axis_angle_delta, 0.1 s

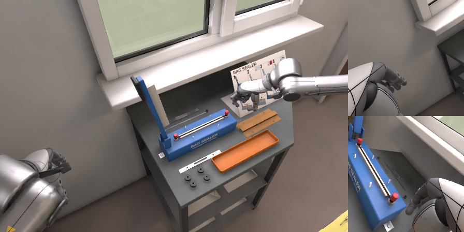R 589 -320 823, 0 7 -100, 88 48 3, 19, tips 16 25 122, 17 74 124, 7 47 81, -11 43 71. L 562 366 971, -1 -9 -100, -100 6 0, 104, tips 9 10 133, 25 -112 135, 6 -113 135, -11 -113 131. Base. Camera 152 238 1506, 60 -32 -73, -52 -85 -5

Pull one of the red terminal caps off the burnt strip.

right position: 1.1 2.2 1.3; rotation: 0.16 0.04 0.99 8.6; gripper: 1.5; thumb: 0.0 0.3 0.0; index: 0.0 -0.3 0.0; middle: 0.0 -0.1 0.0; ring: 0.0 0.0 0.0
left position: 0.0 0.0 0.0; rotation: -0.99 -0.04 -0.16 0.1; middle: 0.0 0.0 0.0
base: 0.0 0.0 0.0
